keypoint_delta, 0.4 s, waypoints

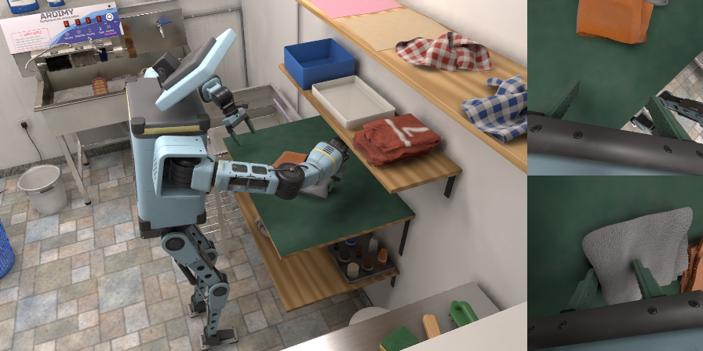R 185 1172 1344, -23 97 11, -86 -26 44, 51. L -135 1096 1602, 45 85 -29, -54 0 -84, 101. Base. Camera 2092, -3 64 77, 100 5 0

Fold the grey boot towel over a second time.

R511500495520506490482495510 L500500500500500500499500500 B500500500
